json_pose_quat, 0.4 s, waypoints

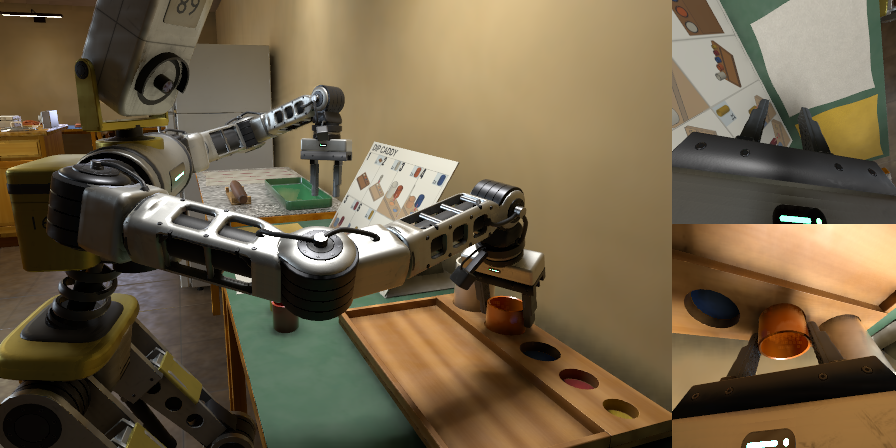R 640 -156 54, 29 26 -92, -66 75 0, 61. L 387 269 172, -4 -10 -99, -90 43 0, 41. Base. Camera 284 -836 399, 11 96 -27, 99 -12 0
{"right": {"position": [0.640, -0.156, 0.054], "rotation": [0.184, -0.344, 0.918, 0.072], "gripper": 0.061}, "left": {"position": [0.387, 0.269, 0.172], "rotation": [0.043, 0.532, -0.845, 0.030], "gripper": 0.041}, "base": [0.000, 0.000, 0.000]}

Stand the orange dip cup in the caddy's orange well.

{"right": {"position": [0.640, -0.156, 0.052], "rotation": [0.185, -0.344, 0.918, 0.071], "gripper": 0.075}}
